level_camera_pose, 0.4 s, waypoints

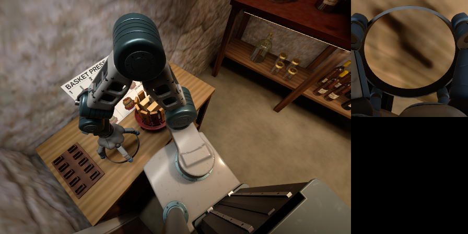R -260 666 210, 1 100 0, 78 -1 62, 160, tips 0 -91 157, 92 0 157, 0 92 157, -92 0 158. Base. Camera 739, 0 88 47, 100 0 0
R435666303501600500578499562160t500500500i500500500m500500500r500500500 B500500500

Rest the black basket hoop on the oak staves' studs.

R441639313502600502584497555149t500514504i478500506m500476506r523500506
